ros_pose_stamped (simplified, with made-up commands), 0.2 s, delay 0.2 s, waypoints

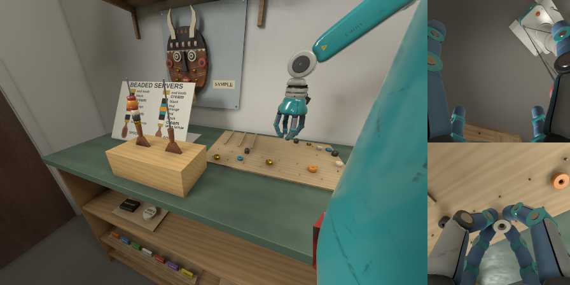R 250 -580 910, -1 0 -100, -54 84 0, 14, tips 0 -10 124, 15 0 124, 0 17 124, -13 0 123. L 454 161 1274, 0 0 -100, 0 -100 0, 126, tips 0 73 123, 73 0 123, 0 -73 123, -73 0 123. Base. Head -49 26. Camera 137 -69 1102, 59 -68 -44, -75 -66 0
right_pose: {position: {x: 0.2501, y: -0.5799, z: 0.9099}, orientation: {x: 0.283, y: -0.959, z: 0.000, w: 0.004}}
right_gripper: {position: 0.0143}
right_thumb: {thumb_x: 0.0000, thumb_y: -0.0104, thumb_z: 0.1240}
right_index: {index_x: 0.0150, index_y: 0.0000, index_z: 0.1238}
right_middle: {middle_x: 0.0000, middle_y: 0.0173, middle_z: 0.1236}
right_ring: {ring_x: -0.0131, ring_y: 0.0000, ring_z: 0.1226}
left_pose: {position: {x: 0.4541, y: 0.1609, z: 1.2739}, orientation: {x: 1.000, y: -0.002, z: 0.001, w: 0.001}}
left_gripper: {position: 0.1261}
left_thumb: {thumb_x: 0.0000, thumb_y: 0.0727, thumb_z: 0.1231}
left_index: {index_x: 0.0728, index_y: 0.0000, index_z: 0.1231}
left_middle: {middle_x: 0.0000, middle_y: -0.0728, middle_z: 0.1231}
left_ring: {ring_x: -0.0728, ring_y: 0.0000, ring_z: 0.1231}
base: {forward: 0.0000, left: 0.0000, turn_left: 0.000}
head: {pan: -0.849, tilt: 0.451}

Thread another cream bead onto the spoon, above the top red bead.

right_pose: {position: {x: 0.3097, y: -0.5181, z: 0.9611}, orientation: {x: 0.335, y: -0.942, z: 0.000, w: 0.003}}
right_gripper: {position: 0.0004}
right_thumb: {thumb_x: 0.0000, thumb_y: 0.0003, thumb_z: 0.1184}
right_index: {index_x: 0.0006, index_y: 0.0000, index_z: 0.1169}
right_middle: {middle_x: 0.0000, middle_y: 0.0025, middle_z: 0.1170}
right_ring: {ring_x: -0.0027, ring_y: 0.0000, ring_z: 0.1169}
left_pose: {position: {x: 0.4547, y: 0.1603, z: 1.2737}, orientation: {x: 1.000, y: 0.000, z: 0.000, w: 0.000}}
base: {forward: -0.0001, left: -0.0001, turn_left: 0.000}
head: {pan: -0.845, tilt: 0.450}
